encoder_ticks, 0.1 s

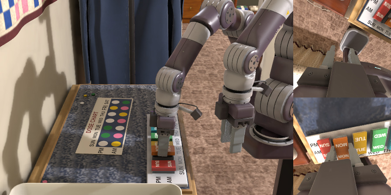R joints -50 31 24 74 -4 47 53, 377 166 848, 7 0 -100, -1 -100 0, 36. L joints 40 -17 10 137 0 49 -26, 213 317 963, 1 0 -100, 25 -97 0, 40. Torso joints 599. Base. Camera 430 1117 1466, 0 -90 -43, -100 0 0
1484,2405,2326,2890,2001,2588,2649,36,2504,1852,2166,3610,2050,2609,1755,40,599,0,0,2048

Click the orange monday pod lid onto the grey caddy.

1484,2405,2326,2890,2002,2588,2649,26,2505,1852,2166,3609,2050,2608,1754,40,599,0,0,2048
